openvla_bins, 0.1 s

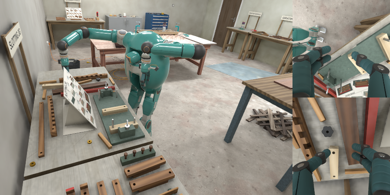R -624 -173 1393, -7 87 50, 37 49 -79, 48, tips 0 -33 145, 12 32 146, -12 32 146. L -13 -89 1152, -8 86 51, -26 47 -84, 46, tips 0 32 146, 12 -31 146, -12 -31 147. Base. Camera 721, 8 -86 -51

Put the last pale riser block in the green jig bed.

117 133 134 128 132 130 98 128 128 128 128 128 128 128 128 128 128 128 128 128 128 128 94 128 128 128 128 128 128 128 128 128 128 128 128
